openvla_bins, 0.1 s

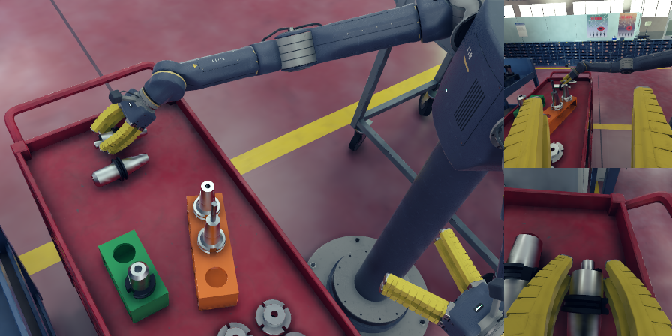R -388 -72 1335, -76 61 22, -46 -74 48, 45. L 272 150 878, -61 -64 48, 79 -49 36, 110. Camera 2022, 10 -59 -80

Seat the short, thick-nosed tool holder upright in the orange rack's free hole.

133 122 123 128 130 127 86 128 128 128 128 128 128 255
